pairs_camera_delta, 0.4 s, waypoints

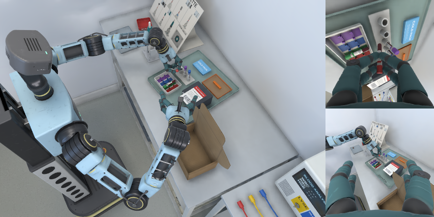R 60 -33 1004, 7 -59 81, 99 12 0, 112, tips 19 -66 131, 19 66 131, -19 66 131, -19 -66 131. L 67 -215 1363, 46 54 71, 85 -50 -16, 0, tips 19 5 131, 19 -8 131, -19 -14 131, -19 14 131. Base. Camera 1174, 0 -51 -86

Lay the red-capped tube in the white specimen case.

R: position x=+0 y=-1 z=+0 rotation rx=+0.0 ry=+0.0 rz=+0.0 | L: position x=-10 y=+38 z=-5 rotation rx=+23.7 ry=+11.9 rz=+30.1 thumb thumb_x=+0 thumb_y=-2 thumb_z=-1 index index_x=+0 index_y=+3 index_z=-1 middle middle_x=+0 middle_y=+5 middle_z=-2 ring ring_x=+0 ring_y=-5 ring_z=-2 | base forward=+0 left=+0 turn_left=+0.0
